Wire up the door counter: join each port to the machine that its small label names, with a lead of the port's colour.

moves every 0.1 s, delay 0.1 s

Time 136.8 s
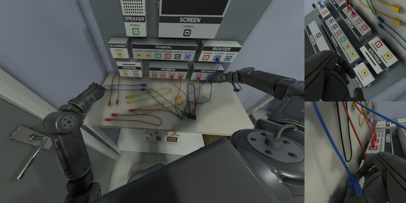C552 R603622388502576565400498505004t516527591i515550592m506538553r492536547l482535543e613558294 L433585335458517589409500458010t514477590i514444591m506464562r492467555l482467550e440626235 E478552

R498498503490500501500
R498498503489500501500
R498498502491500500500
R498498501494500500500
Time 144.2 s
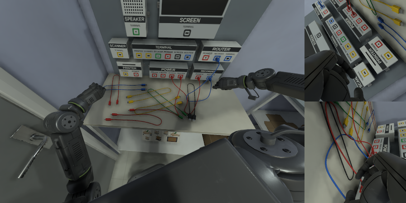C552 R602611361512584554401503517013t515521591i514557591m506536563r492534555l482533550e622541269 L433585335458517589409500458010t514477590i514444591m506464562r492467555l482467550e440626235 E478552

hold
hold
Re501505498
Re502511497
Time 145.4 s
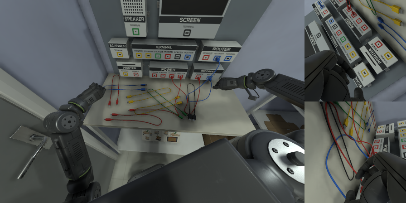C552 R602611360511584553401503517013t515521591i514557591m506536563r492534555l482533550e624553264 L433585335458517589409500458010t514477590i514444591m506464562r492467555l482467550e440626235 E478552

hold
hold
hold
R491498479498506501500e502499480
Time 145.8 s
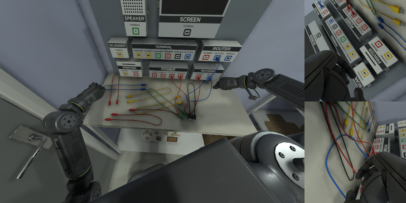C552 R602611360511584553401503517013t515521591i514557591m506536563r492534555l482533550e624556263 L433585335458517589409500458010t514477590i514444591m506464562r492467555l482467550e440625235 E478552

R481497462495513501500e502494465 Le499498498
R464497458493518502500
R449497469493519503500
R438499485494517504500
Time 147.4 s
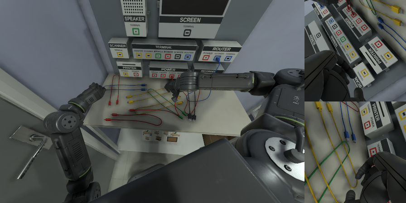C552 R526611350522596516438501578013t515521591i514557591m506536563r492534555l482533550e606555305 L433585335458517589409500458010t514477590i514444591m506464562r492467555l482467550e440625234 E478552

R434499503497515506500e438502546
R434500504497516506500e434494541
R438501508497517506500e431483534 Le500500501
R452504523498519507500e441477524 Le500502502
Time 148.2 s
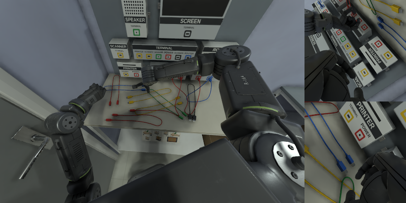C552 R493616365510599502476501597013t515521591i514557591m506536563r492534555l482533550e567549329 L433586335458517589409500458010t514477590i514444591m506464562r492467555l482467550e441625234 E478552

R498532545500516507500
R488533533500514506500
R485528522501511505500
R489518511
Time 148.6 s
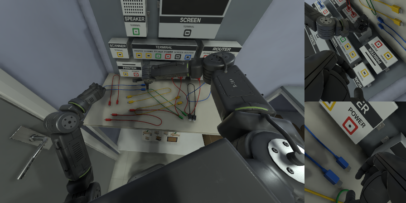C553 R491626380502600499494501600013t515521591i514557591m506536563r492534555l482533550e560556330 L433585335458517589409500458010t514477590i514444591m506464562r492467555l482467550e441626234 E478552

hold
hold
hold
R500500499500500500500
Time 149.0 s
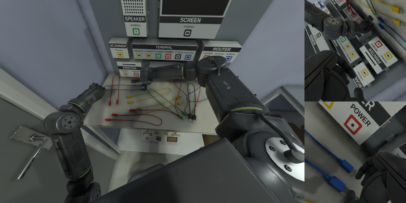C552 R489629382500600500498500600013t515521591i514557591m506536563r492534555l482533550e556559330 L433585335458517589409500458010t514477590i514444591m506464562r492467555l482467550e441626234 E478552

hold
R500499499
R499500499
R492505498
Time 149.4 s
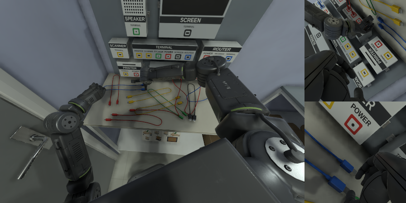C552 R489629382500600500498500600013t515521591i514557591m506536563r492534555l482533550e556560330 L433585335458517589409500458010t514477590i514444591m506464562r492467555l482467550e441626234 E478552

R484512498500499500500
R482515498
R486515498500499500500
R493513498
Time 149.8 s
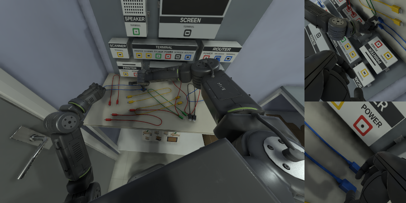C552 R485633382500600500497500600013t515521591i514557591m506536563r492534555l482533550e552562330 L433585335458517589409500458010t514477590i514444591m506464562r492467555l482467550e441626234 E478552

R497511498
R500506499
R500503499
hold
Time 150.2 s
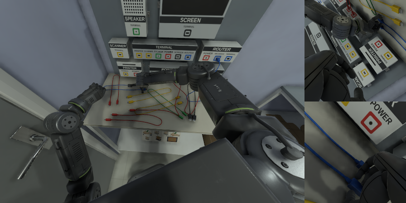C552 R483637382500600500497500600013t515521591i514557591m506536563r492534555l482533550e549565330 L433585335458517589409500458010t514477590i514444591m506464562r492467555l482467550e441626234 E478552

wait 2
Rt499503499i500498500
Rt500505499i501495500
Rt500505500
Ri500495500
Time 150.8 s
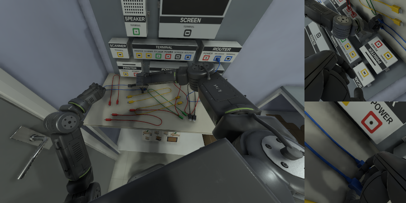C552 R483637382500600500497500600010t514523590i514556591m506536563r492534555l482533550e549565330 L433585335458517589409500458010t514477590i514444591m506464562r492467555l482467550e441626234 E478552

Ri500495500
Rt500501500
Rt500502498i501496498m500500499
Rt502513493i503487492m500500498r500500498l500500498
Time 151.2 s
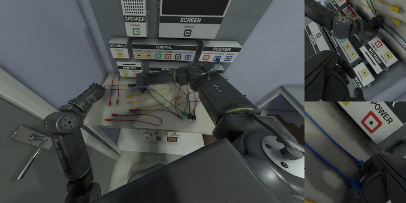C552 R483637382500600500497500600005t515526591i515551592m506536563r492534555l482533550e549565330 L433585335458517589409500458010t514477590i514444591m506464562r492467555l482467550e441626234 E478552

Rt503522486i505480485m500500497
Rt503524484i505478483m500500497r500500497l501500498
Rt503526483i506477482m500500497l501500498
Rt503526482i506476481m500500497r500500498
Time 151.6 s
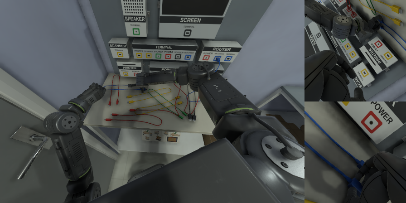C552 R483637382500600500497500600004t515527590i515550591m506537560r492534553l482533549e549565330 L433585335458517589409500458010t514477590i514444591m506464562r492467555l482467550e441626234 E478552

Rr500500498l500500498
Rm500500497r500500498l500500498
hold
Rm500500497r500500498l500500498
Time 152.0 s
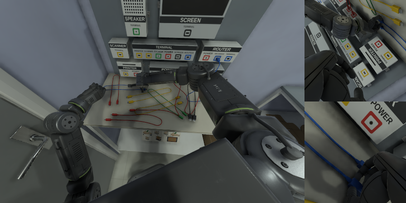C552 R483637382500600500497500600003t515527591i515550592m506537556r492534551l483533546e549565330 L433585335458517589409500458010t514477590i514444591m506464562r492467555l482467550e441626234 E478552

R501497499t503524483i506477482r500500498
R500487499500497500500t502520487i505480486m500501498r500500498l500501498
R500477498500493500500t501515491i504484490r500501498
R499477497500484500500t500513493i503486492m500501499
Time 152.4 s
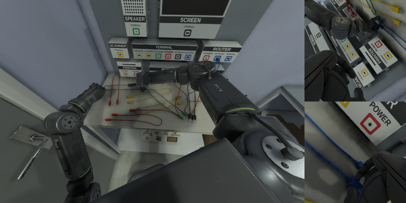C552 R483635382500600500495500600004t516527591i515550592m506537553r492534548l482533544e550564330 L433585335458517589409500458010t514477590i514444591m506464562r492467555l482467550e441626234 E478552

R499483496500476500500t500511494i503488493r499501499l500501499
R498490496500470500500t500510495i502489494r499501499e516491500
R497493496500467501500t500509495i502490494
R495495496500467501500t500508496i502491495r500501500l500501500
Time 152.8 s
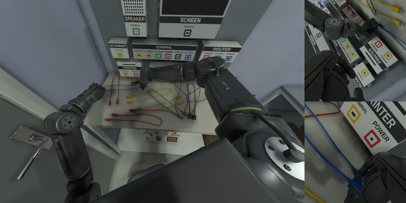C552 R482629381501600500467500594004t515527591i515550592m506538553r491535547l482534543e555560330 L433585335458517589409500458010t514477590i514444591m506464562r492467555l482467550e441626234 E478552

R495498497500467500500r500501500
R495500497500467500500t500507497i502492496
R496503498500467500500i501492496
R497505499500467500500
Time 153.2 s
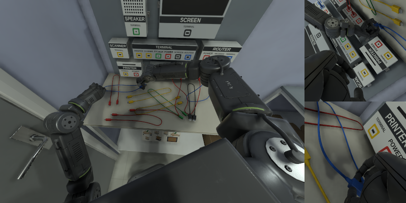C552 R481629380501600500432501574004t515527591i516550592m506538553r492536547l482535543e559559330 L433585335458517589409500458010t514477590i514444591m506464562r492467555l482467550e441626234 E478552

R498506500500467500500
R498507499500467501500
R499508498500467501500
R499508498500468501500
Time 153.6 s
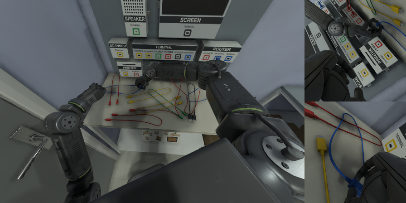C552 R480631380501600499409501542005t515526591i515550592m506538553r492536547l482535543e558563330 L433585335458517589409500458010t514477590i514444591m506464562r492467555l482467550e441626234 E478552

R499507498500471501500
R499508498501478501500
R499510498502486500500
R499509498505493499500
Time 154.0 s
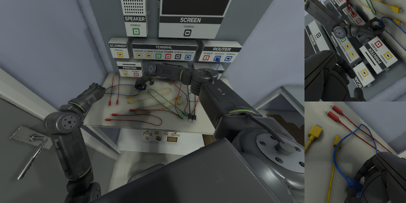C552 R480635380500600500401500511005t515526591i515550592m506538553r492536547l482535543e553571328 L433585335458517589409500458010t514477590i514444591m506464562r492467555l482467550e441626234 E478552

R500507498510497499500
R500503499518499498500e516491500
R501501498525500498500
R501500498530500497500
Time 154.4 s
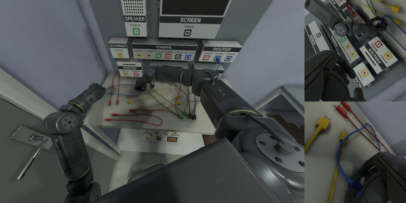C552 R480637381501599514400500507005t515526591i515550592m506538553r492536547l482535543e554571328 L433585335458517589409500458010t514477590i514444591m506464562r492467555l482467550e441626234 E478552

R501500496531500498500
R500500495531499498500
R499501495530499499500
R498501496529499499500
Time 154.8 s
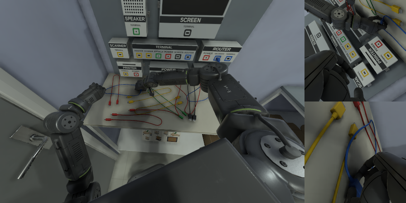C552 R480637381504587549400501507005t515526591i515550592m506538553r492536547l482535543e561566329 L433585335458517589409500458010t514477590i514444591m506464562r492467555l482467550e441626234 E478552

R500500498527500499500
R500500500520500499500
R501500501511501499500
hold
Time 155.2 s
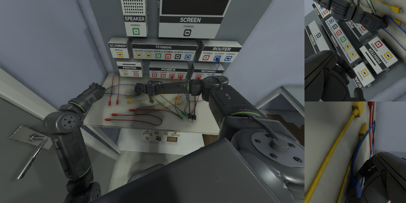C552 R479636381504570572400500506005t514526591i515550592m506538553r492536547l482535543e565576325 L433585335458517589409500458010t514477590i514444591m506464562r492467555l482467550e440626234 E478552

hold
hold
hold
R500487497t501510496i502491495
R498475492t503518490i504484489m500500501r500500501l500499501
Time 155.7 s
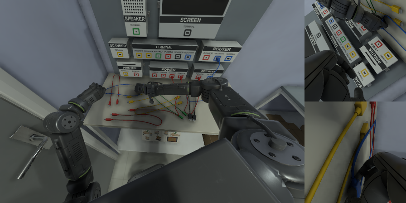C552 R480636382505568573400500507005t514526591i515550592m506538553r492536547l482535543e566578324 L433585335458517589409500458010t514477590i514444591m506464562r492467555l482467550e441626234 E478552

R494468479t504526482i506477481
R490469465e506488502
R487470454t503527481i506476480r500500499l500500499e503491502
R486470450t503527481m500500499e500493502
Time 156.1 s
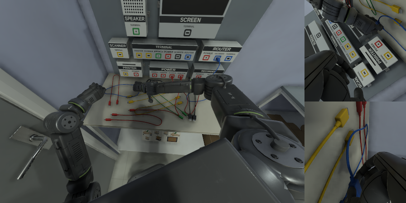C552 R478627375505568573400500507004t515526591i515550591m506538554r492536548l481534544e568574325 L433585335458517589409500458010t514477590i514444591m506464562r492467555l482467550e441626234 E478552

R485471449l500501499e496495503
R486473450e493496503
R488477457
R491481466
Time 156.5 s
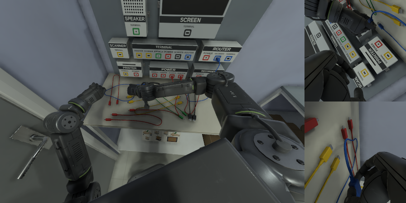C552 R473617358505568573400500507004t515527591i515550592m506538553r492536547l481535543e568572326 L433585335458517589409500458010t514477590i514444591m506464562r492467555l482467550e441626234 E478552

R495489480
R497495490
hold
hold
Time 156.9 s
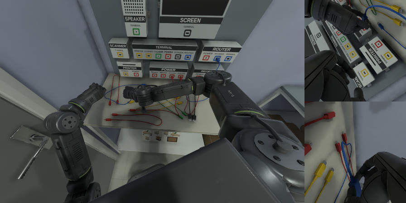C552 R471613350505568573400500507004t516527591i515550592m506538553r492536547l481535543e565572326 L433585335458517589409500458010t514477590i514444591m506464562r492467555l482467550e441626234 E478552

hold
E502500
E518500
E548500
E582500
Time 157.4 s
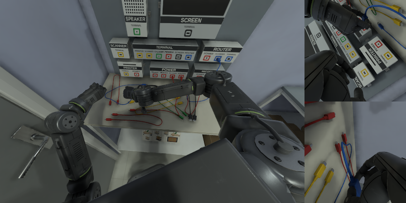C552 R473613350506568573400500508004t516527591i515550592m506538553r492536547l481535543e567572325 L435585336460517590409500459010t514477590i514444591m506464562r492467555l482467550e441626235 E479552

E610500
E622500
R500499499 E616500
E592500
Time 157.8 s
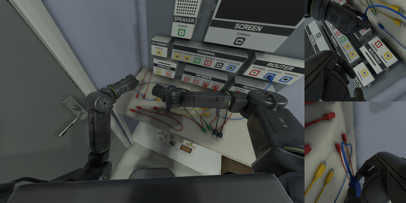C552 R521613352534568565411500546004t516527591i515550592m506538553r492536547l481535543e598572293 L480585353497517599400500497010t514477590i514444591m506464562r492467555l482467550e447626258 E502552

E557500
hold
hold
hold
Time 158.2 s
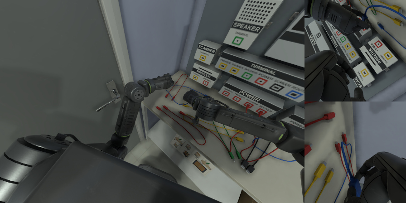C552 R557613340552568551430500571004t516527591i515550592m506538553r492536547l481535543e612572260 L519585354528517594404500528010t514477590i514444591m506464562r492467555l482467550e458626273 E520552

hold
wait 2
B500499499
B499494496
B497485489
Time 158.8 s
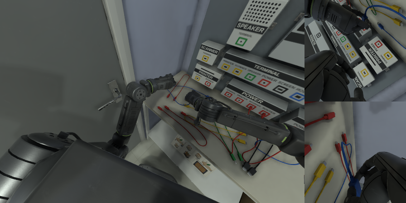C552 R559613339553568550431500572004t516527591i515550592m506538553r492536547l481535543e613572258 L521585354529517594404500529010t514477590i514444591m506464562r492467555l482467550e459626274 E521552

B494474481
B491464474
B489455468
B487447462
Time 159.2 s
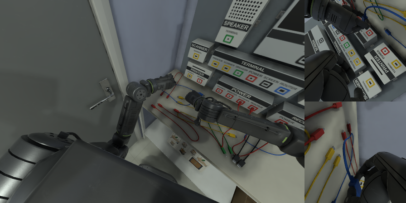C553 R559613339553568550431501572004t516527591i515550592m506538553r492536547l481535543e614572257 L521586353529517594404500530010t514477590i514444591m506464562r492467555l482467550e460626273 E521552

B485441457
B484437454
B483434452
B483433451
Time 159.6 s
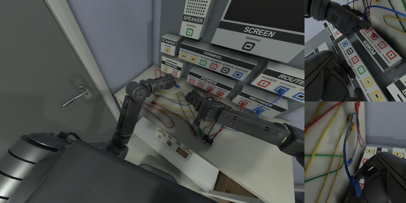C553 R559613339553568550431500572004t516527591i515550592m506538553r492536547l481535543e613572258 L520586353529517594404500530010t514477590i514444591m506464562r492467555l482467550e459626273 E521552

B482434451
B483436452
B484439455
B487445460
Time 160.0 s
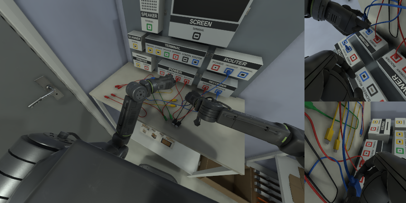C552 R558613339553568551431500572004t516527591i515550592m506538553r492536547l481535543e612572258 L520585353529517594404500529010t514477590i514444591m506464562r492467555l482467550e458626273 E521552

B488452465
B490460471
B493469477
B496479485
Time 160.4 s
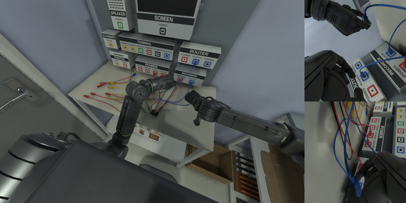C552 R558613339553568551431500572004t516527591i515550592m506538553r492536547l481535543e611572259 L520585354529517594404499529010t514477590i514444591m506464562r492467555l482467550e457626274 E520552

B498490492
hold
hold
hold
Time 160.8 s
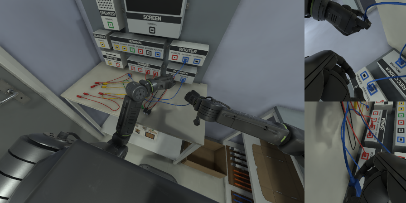C552 R558613340553568551431500572004t516527591i515550592m506538553r492536547l481535543e612572259 L520586354529517594404500529010t514477590i514444591m506464562r492467555l482467550e457626274 E520552

hold
hold
hold
hold
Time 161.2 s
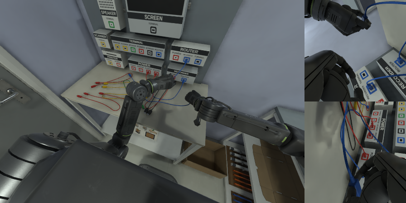C552 R558613339553568550431500572004t516527591i515550592m506538553r492536547l481535543e613572259 L520585354529517594404500529010t514477590i514444591m506464562r492467555l482467550e458626274 E521552

hold
R500489508499496501500
R501478518499493501500
R502466529498489502500
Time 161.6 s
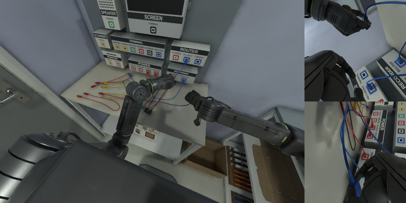C552 R558612340552569551430500571004t516527591i515550592m506538553r492536547l481535543e613571259 L521585354529517594404500529010t514477590i514444591m506464562r492467555l482467550e459626274 E521552

R501460534497487502500
R502456537497485503500
R502455538497484503500
R502455539497484503500
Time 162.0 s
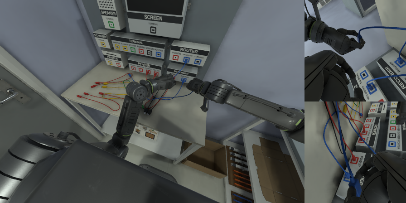C552 R559600351543572555420501560004t516527591i515550592m506538553r492536547l481535543e613561262 L520586354529517594404500529010t514477590i514444591m506464562r492467555l482467550e459626274 E521552

R503457540497485503500
R506467543497485503500
R510480545497485503500
R512492541498487502500
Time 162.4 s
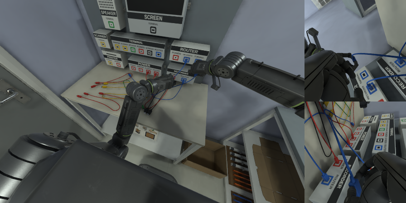C552 R560586366530575559410501544004t516527591i515550592m506538553r492536547l481535543e608550269 L520585354529517594404500529010t514477590i514444591m506464562r492467555l482467550e459626274 E521552

R510501532499489502500
R506503518
hold
hold
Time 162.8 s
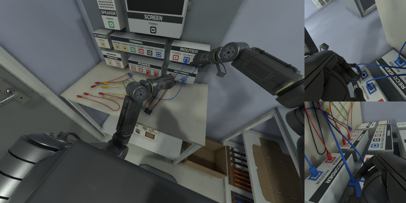C553 R563584378519577560405499532004t516527591i515550592m506538553r492536547l481535543e600553276 L520586353529517594404500529010t514477590i514444591m506464562r492467555l482467550e459626273 E521552

hold
hold
R500500502496500501500
R500499504493500502500
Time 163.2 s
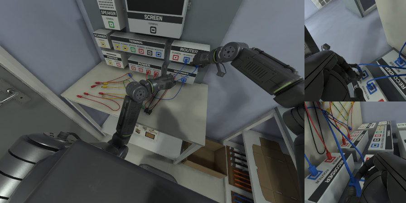C552 R564584379519577561405499531004t516527591i515550592m506538553r492536547l481535543e600553276 L520585354529517594404500529010t514477590i514444591m506464562r492467555l482467550e459626273 E521552

R499499504492500503500
R499499503494500502500
R500499502
R501498503
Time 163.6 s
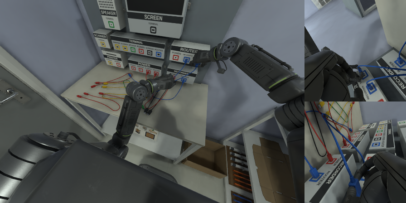C552 R564585380517582554405499531004t516527591i515550592m506538553r492536547l481535543e596553279 L520586353529517594404500529010t514477590i514444591m506464562r492467555l482467550e459626273 E521552

R501499502
R502499501
R502500500
R503499499500500500500
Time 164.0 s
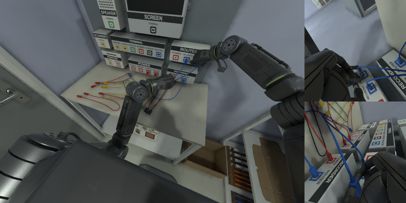C552 R564585382517583553405499531004t516527591i515550592m506538553r492536547l481535543e594553281 L520585353529517594404500529010t514477590i514444591m506464562r492467555l482467550e459626273 E521552

R504500499
R504499498
R504499497
R504499498
